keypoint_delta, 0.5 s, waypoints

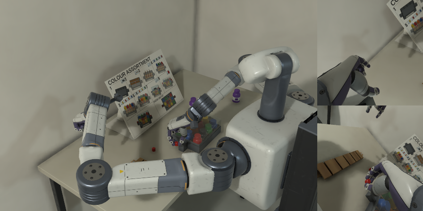R 56 961 1182, -1 100 0, -96 -1 28, 7, tips 16 34 124, 24 57 125, 6 54 125, -10 42 56, -22 42 51. L -279 862 1118, 0 100 0, 68 0 -73, 47, tips 15 -4 125, 15 -90 126, 6 -43 74, -10 -40 66, -21 -39 60. Base. Camera 1833, -1 55 84, 100 2 0

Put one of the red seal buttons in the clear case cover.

R524493554493499498510499502t500511497i499495498m500495498r500501500l500500500 L500500500504500498498500504t500500500i500500500m500500500r500500500l500500500 B500500500
